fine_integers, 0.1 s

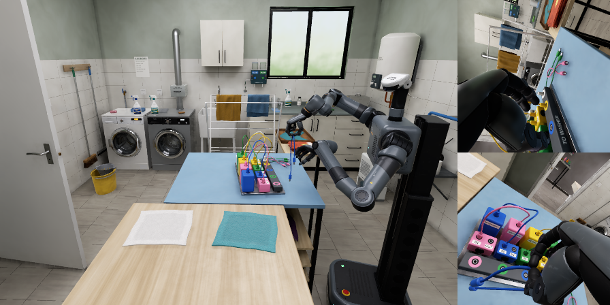R 550 38 307, 0 1 -100, 100 5 0, 0, tips 18 37 108, 24 51 109, 6 45 63, -14 43 56. L 499 -4 152, 65 -3 -76, -26 93 -26, 45, tips 17 -16 124, 26 -78 125, 6 -78 124, -15 -78 121. Base. Camera 459 1540 736, 28 -90 -34, -95 -30 0
55033,3813,30686,-21623,-22736,-134,0,1821,3651,10780,2429,5129,10935,560,4511,6341,-1355,4271,5611,49888,-449,15160,-4428,24058,-2061,4510,1672,-1605,12364,2634,-7753,12454,560,-7776,12433,-1533,-7754,12081,0,0,0

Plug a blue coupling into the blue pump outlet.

55057,3821,29969,-21612,-22750,-195,0,2001,5227,9903,2332,3660,9858,560,4514,6332,-1345,4276,5603,49884,-416,15202,-4413,24063,-2060,4547,1679,-1577,12365,2617,-7775,12456,560,-7707,12427,-1521,-7819,12084,-1,0,-2
